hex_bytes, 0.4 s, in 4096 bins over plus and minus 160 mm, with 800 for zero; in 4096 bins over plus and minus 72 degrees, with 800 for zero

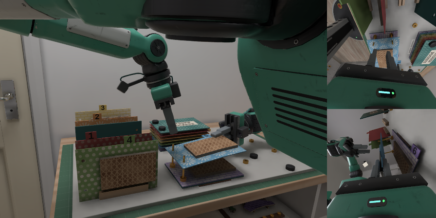R 170 276 690, -79 8 -60, 9 100 2, 11. L 28 208 595, 30 95 2, -4 -1 100, 28. Base. Camera 1211, 1 26 97, 100 -2 0

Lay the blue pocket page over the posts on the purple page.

8128E584076D80182AED9800800800800800800BEA800800800
